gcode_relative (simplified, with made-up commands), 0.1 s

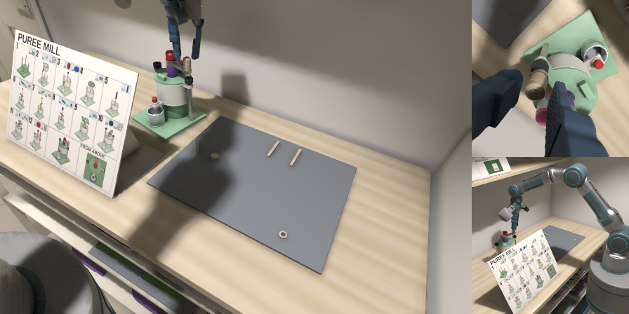R 663 189 234, 11 8 -99, -56 83 0, 29. Base. Camera 113 -322 546, 64 36 -68, 54 -84 6

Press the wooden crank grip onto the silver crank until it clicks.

G91 G1 X-18.1 Y-5.4 Z5.5
